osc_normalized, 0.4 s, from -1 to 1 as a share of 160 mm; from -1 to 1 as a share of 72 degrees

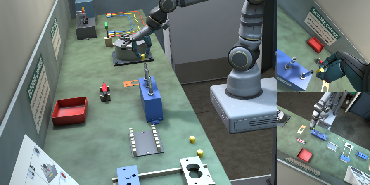R 454 23 189, 1 -1 -100, 99 -14 1, 8, tips 14 27 104, 17 49 105, 3 47 105. Base. Camera 530 1400 685, -3 -90 -42, -99 8 -11

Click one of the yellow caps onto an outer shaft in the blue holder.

[-0.013, 0.031, -0.005, -0.004, 0.005, 0.004, 1.00, -0.009, -0.032, 0.015, 0.004, 0.016, 0.011, 0.002, 0.010, 0.008, 0.000, 0.000, 0.000]
